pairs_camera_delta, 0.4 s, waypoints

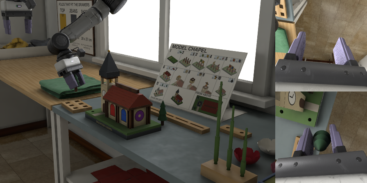R -239 -30 1319, 42 91 1, -48 23 -85, 36. L -434 -223 1221, -1 97 25, -80 15 -58, 62. Base. Camera 459, 1 -97 -26

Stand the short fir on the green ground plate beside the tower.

R: position x=+57 y=+40 z=+34 rotation rx=+0.2 ry=-13.5 rz=-3.4 grip=-36 | L: position x=+1 y=+0 z=+0 rotation rx=+0.0 ry=+0.0 rz=-0.1 | base forward=+0 left=+0 turn_left=+0.0
